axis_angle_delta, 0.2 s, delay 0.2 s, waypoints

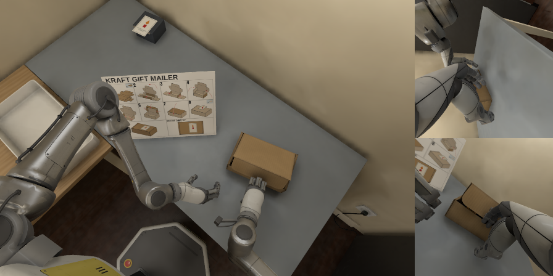R 548 -129 74, 33 7 -94, 92 19 34, 61, tips 12 14 134, 25 94 135, 7 88 135, -11 89 131. L 471 29 72, 70 10 -71, -14 99 0, 70, tips 12 -8 134, 24 -94 136, 7 -94 135, -11 -95 131. Base. Camera 347 -93 1026, 28 22 -93, 59 -81 -2

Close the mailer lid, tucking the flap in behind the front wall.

right position: 0.0 0.0 -0.2; rotation: 0.74 0.66 -0.13 0.1; gripper: 6.0; thumb: 0.0 0.0 0.0; index: 0.0 -0.4 0.1; middle: 0.0 -0.1 0.0; ring: 0.0 -0.1 0.0
left position: 0.1 0.0 0.0; rotation: -0.78 -0.19 -0.60 0.5; gripper: 6.9; thumb: 0.0 0.0 0.0; index: 0.0 0.1 0.0; middle: 0.0 0.0 0.0; ring: 0.0 0.0 0.0
base: 0.0 0.0 0.0
